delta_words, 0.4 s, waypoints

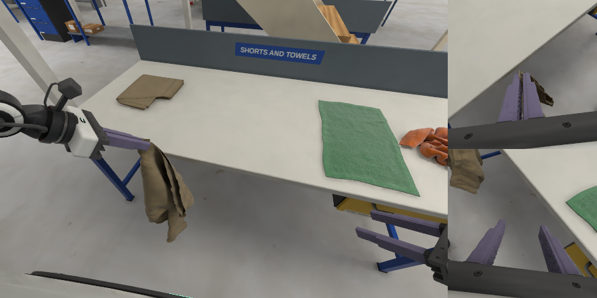R 360 458 155, -42 71 57, 81 1 59, 60. L -220 365 337, 50 75 44, 66 -1 -75, 4. Base. Head 9 49. Camera 1366, 0 75 66, 100 0 0

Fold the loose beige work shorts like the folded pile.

R left 17 up 2 away 8 tipaway 5 ccw 5 tipleft 4 L right 29 up 59 near 2 tipaway 2 cw 7 tipright 4 close 4 B500500500
